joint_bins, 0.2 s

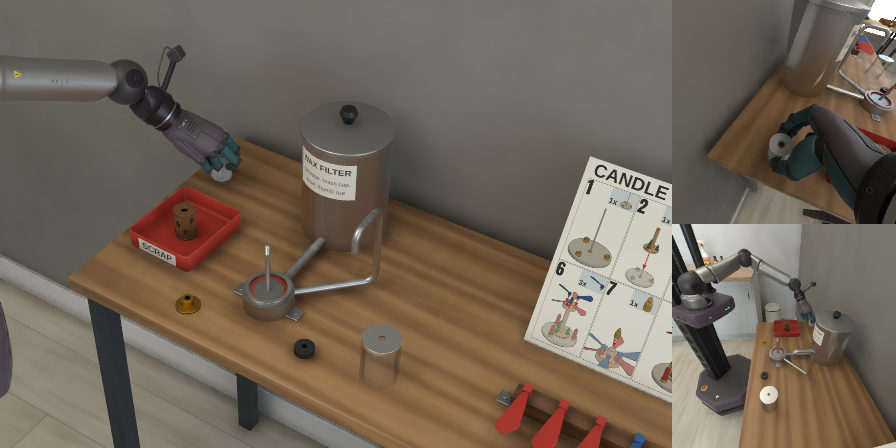R joints -78 78 -67 78 35 37 94, 609 332 45, 37 24 -90, 55 -84 0, 32, tips 15 21 124, 24 67 126, 7 68 125, -10 40 63, -21 39 57. Torso joints 671. Base. Camera 97 -1059 1133, 37 67 -64, 89 -45 3

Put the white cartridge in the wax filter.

126 119 123 132 124 135 125 45 128 128 128 128 128 128 128 128 128 128 128 127 128 129 126 128 128 128 128
